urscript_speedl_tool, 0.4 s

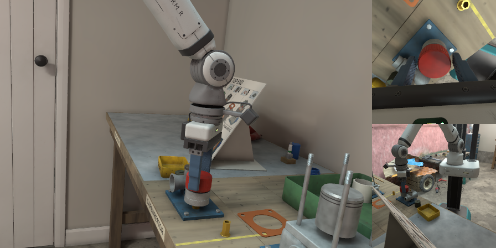R 50 233 604, 0 100 0, -34 0 -94, 62. Camera 307, 2 20 98, 100 -10 0

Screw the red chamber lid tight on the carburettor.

speedl(in_tool([0.000, 0.000, -0.001, 0.00, 0.00, -0.01]), a=5)
rq_move(200)
